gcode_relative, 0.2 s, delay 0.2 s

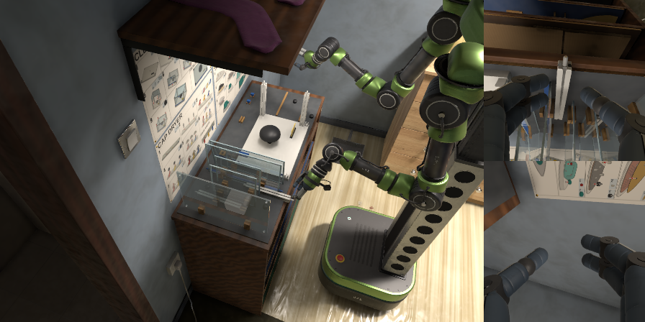R 657 -413 1048, 88 -33 -33, 35 1 94, 36, tips 0 -27 145, 12 26 146, -12 26 146. L 434 249 889, 43 1 -90, 0 100 1, 34, tips 0 26 146, 12 -25 146, -12 -25 146. Base. Camera 323 1136 2105, 24 -60 -76, -93 -36 0

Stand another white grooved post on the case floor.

T1 G91 G1 X0.0 Y0.0 Z0.0 A0.0 B0.0 C0.0 S36.2
T2 G91 G1 X8.7 Y0.1 Z-16.7 A-0.5 B-0.1 C-0.5 S33.6
